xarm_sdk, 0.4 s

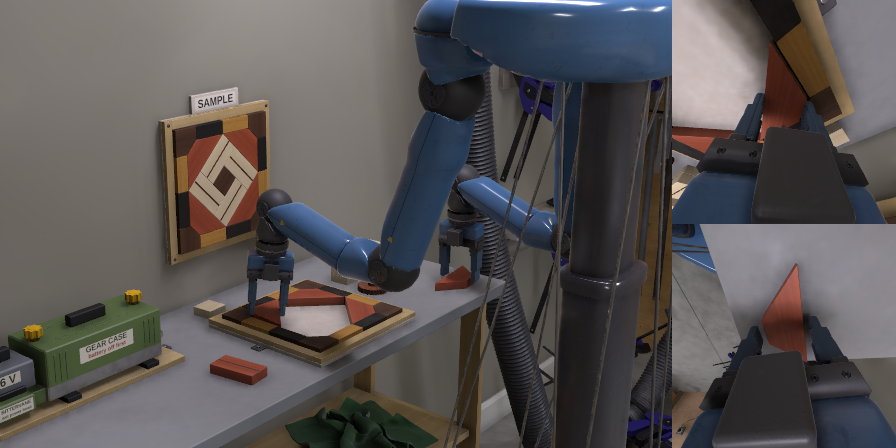R 353 -258 29, 0 0 -100, 99 14 0, 68. L 526 214 40, 6 6 -100, 70 71 9, 54. Base. Camera -868 1646 852, 61 -73 -30, -76 -64 0
right.set_servo_cartesian([353.3, -257.9, 28.8, -179.8, -0.1, 98.0])
right.set_gripper_position(613)
left.set_servo_cartesian([526.1, 214.3, 39.8, 174.9, -0.1, 135.7])
left.set_gripper_position(487)
base.move(0.0, 0.0, 0.0)

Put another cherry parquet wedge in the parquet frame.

right.set_servo_cartesian([353.6, -257.9, 28.4, -179.8, -0.1, 98.0])
left.set_servo_cartesian([526.3, 213.8, 38.1, 174.0, -0.1, 135.7])
left.set_gripper_position(398)
base.move(0.1, 0.1, 0.0)
